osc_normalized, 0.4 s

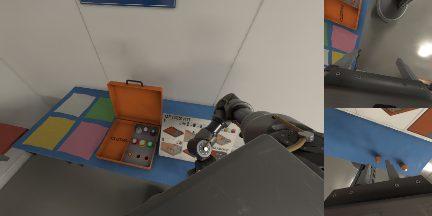R 174 -264 73, 0 0 -100, -13 -99 0, 42. L 360 339 476, 0 0 -100, -87 50 0, 110. Base. Head -26 49. Camera 120 -35 812, 59 -29 -75, -43 -90 0

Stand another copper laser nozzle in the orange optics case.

[-0.004, -0.007, -0.014, 0.000, 0.000, 0.000, 0.24, 0.000, 0.000, 0.000, 0.000, 0.000, 0.000, -1.00, 0.000, 0.000, 0.000, 0.000, 0.000]
